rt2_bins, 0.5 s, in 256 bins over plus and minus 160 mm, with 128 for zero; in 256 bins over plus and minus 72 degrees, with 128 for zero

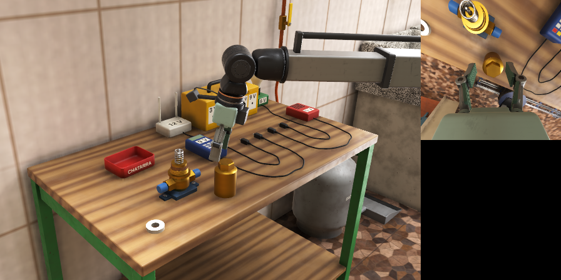R 642 696 123, 17 7 -98, 47 -88 2, 60. Camera -34 1407 602, 64 -64 -42, -70 -71 2

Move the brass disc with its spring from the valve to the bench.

0 158 159 142 144 97 119 95
